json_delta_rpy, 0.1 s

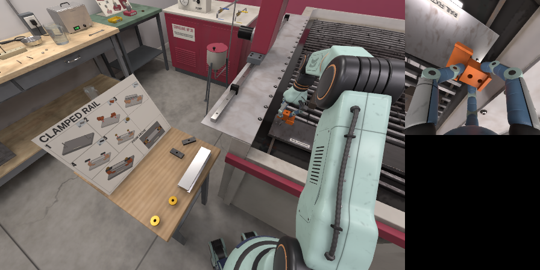R 520 -327 958, 1 0 -100, 66 75 0, 36, tips 0 -24 146, 23 12 146, -24 12 145. Base. Head -12 52. Camera 47 194 1512, 60 -13 -79, -21 -98 0

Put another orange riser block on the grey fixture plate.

{"arm": {"position": {"x": 0.0, "y": 0.0, "z": -2.7}, "rotation": {"roll": 0.1, "pitch": 0.2, "yaw": -0.2}, "grip": 0.15}}
